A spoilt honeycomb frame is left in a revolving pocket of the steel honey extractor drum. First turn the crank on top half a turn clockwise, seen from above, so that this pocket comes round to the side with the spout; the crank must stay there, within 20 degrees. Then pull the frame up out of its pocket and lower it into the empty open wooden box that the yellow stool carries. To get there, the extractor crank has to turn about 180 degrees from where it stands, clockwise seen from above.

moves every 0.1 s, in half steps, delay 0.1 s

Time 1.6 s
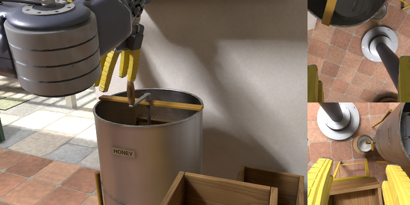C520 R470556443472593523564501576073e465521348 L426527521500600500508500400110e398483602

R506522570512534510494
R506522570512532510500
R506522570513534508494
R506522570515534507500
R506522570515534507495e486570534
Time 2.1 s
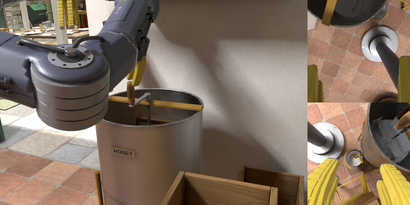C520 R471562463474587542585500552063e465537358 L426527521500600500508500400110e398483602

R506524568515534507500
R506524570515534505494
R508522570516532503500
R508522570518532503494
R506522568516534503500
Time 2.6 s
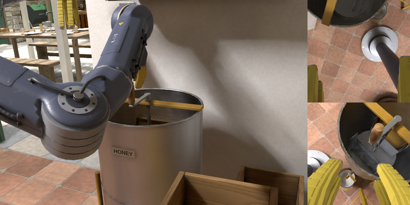C520 R473569482485578561597501523048e460554369 L426527521500600500508500400110e398483602

R507522566516534501497e470564541
R506518556514528498500e471556538
R503514541511520498500
R502506523506512499500
R500502510
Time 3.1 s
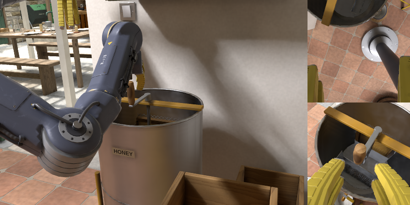C520 R475573495499571570600501501046e455566378 L426527521500600500508500400110e398483602

hold
hold
R500502500
R501508508
R499518518
R499530530
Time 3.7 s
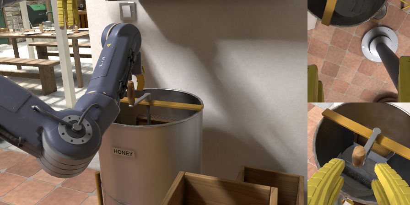C520 R475574497500571571600500500046e454567379 L426527521500600500508500400110e398483602

R499538540
R499540542
R499540540500502498460
R500534533500502498460
R500522524500500500460
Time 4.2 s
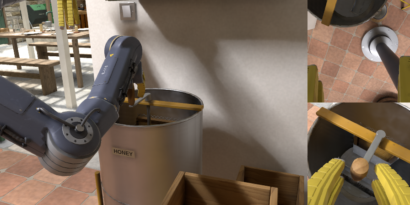C520 R474585508500571571600500500046e451572388 L426527521500600500508500400110e398483601

R500510510500500500460
R500504502500500500466
hold
R498502502
R486502510
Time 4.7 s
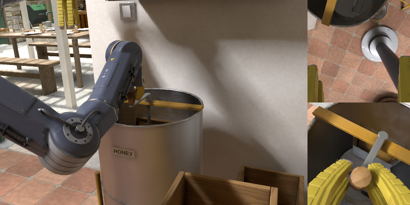C520 R474586509500571571600500500022e451572389 L426527521500600500508500400110e398483602

R472504519500502500500
R455504535500504498500e483520529
R443502549500504498500e478522543
R442502565502504498500e484514556
R448502576502506498500e497494560
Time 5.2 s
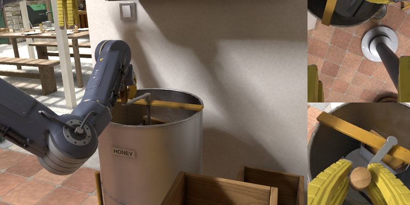C520 R464587517504571570600500494022e447575398 L426527521500600500508500400110e398483602

R461500584500508500500e511476567
R470500588500508500500e520458569
R484498589502508498500e520454571
R497498587502508498500e518450572
R511498585502510498500e514448570
